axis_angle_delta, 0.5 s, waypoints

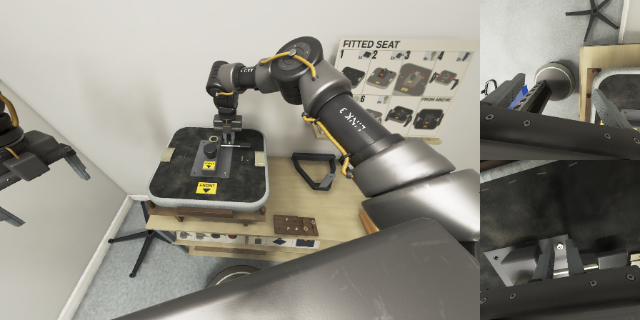R 647 -110 260, 0 0 -100, -32 -95 0, 20. L 379 314 452, -11 13 -99, 81 -56 -16, 110. Base. Head -15 50. Camera 125 -20 753, 62 -17 -77, -26 -97 0

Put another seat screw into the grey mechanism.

right position: -2.6 -2.0 4.0
left position: 0.0 0.0 0.0
